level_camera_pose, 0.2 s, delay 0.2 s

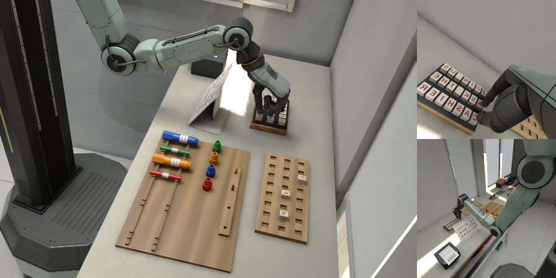R 256 733 964, -1 100 1, 97 1 -24, 3, tips 19 40 148, 21 71 150, 8 53 90, -13 48 79. Base. Camera 805, 8 67 74, 99 -11 0
R564683491499600501597501476003t500500500i500500500m500500500r500500500 B500500500

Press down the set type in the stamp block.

R564683491499600501597502476003
